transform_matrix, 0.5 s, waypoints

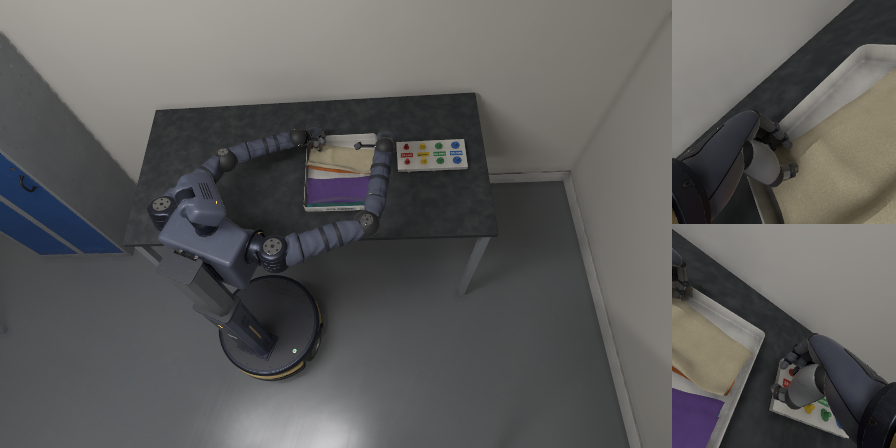R 714 -371 153, 10 3 -99, 95 29 11, 15, tips 15 26 124, 15 67 125, 6 44 74, -10 40 66, -21 39 60. L 734 -64 24, 6 -15 -99, -100 -7 -5, 13, tips 16 -22 125, 21 -58 125, 7 -43 75, -10 -40 66, -21 -39 59. Base. Camera -372 -784 1734, 39 26 -88, 39 -92 -9
right matrix: -0.290 0.952 0.102 0.714 0.957 0.288 0.031 -0.371 0.000 0.107 -0.994 0.153; gripper: 0.015; thumb: 0.015 0.026 0.124; index: 0.015 0.067 0.125; middle: 0.006 0.044 0.074; ring: -0.010 0.040 0.066; little: -0.021 0.039 0.060
left matrix: 0.062 -0.996 0.061 0.734 -0.986 -0.071 -0.151 -0.064 0.155 -0.051 -0.987 0.024; gripper: 0.013; thumb: 0.016 -0.022 0.125; index: 0.021 -0.058 0.125; middle: 0.007 -0.043 0.075; ring: -0.010 -0.040 0.066; little: -0.021 -0.039 0.059
base: 0.000 0.000 0.000

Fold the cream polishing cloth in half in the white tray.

right gripper: 0.014; middle: 0.006 0.043 0.074
left matrix: 0.062 -0.996 0.061 0.730 -0.986 -0.071 -0.151 -0.066 0.155 -0.051 -0.987 0.021; thumb: 0.016 -0.022 0.124; little: -0.021 -0.039 0.060
